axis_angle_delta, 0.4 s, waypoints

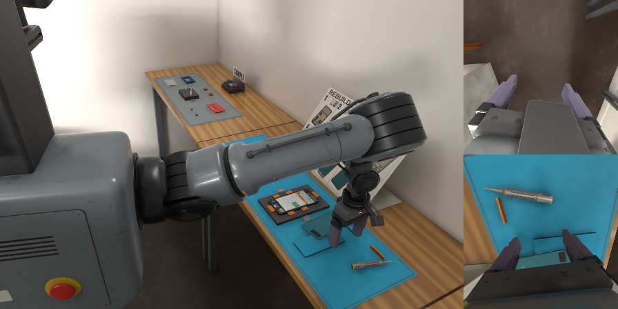R 168 -688 864, -4 -1 -100, -32 95 1, 84. L 463 -22 772, 0 0 -100, 0 -100 0, 94. Base. Camera -428 -226 1572, 82 -17 -55, -19 -98 3

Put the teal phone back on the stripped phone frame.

right position: 4.5 0.3 0.0; rotation: -0.06 0.02 -1.00 41.9
left position: 0.0 0.0 0.0
base: 0.0 0.0 0.0
